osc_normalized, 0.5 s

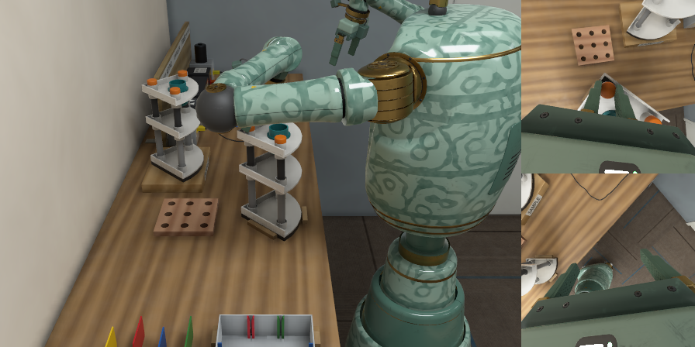R 416 -310 338, 27 0 -96, 0 -100 0, 110. L 432 152 279, 41 9 -91, 22 -98 0, 24. Base. Camera -344 1190 850, 51 -71 -48, -82 -58 -2

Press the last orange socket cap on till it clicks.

[0.000, 0.000, 0.000, 0.000, 0.000, 0.000, -1.00, -0.015, -0.009, 0.112, -0.001, 0.015, -0.001, 0.24, 0.000, 0.000, 0.000]
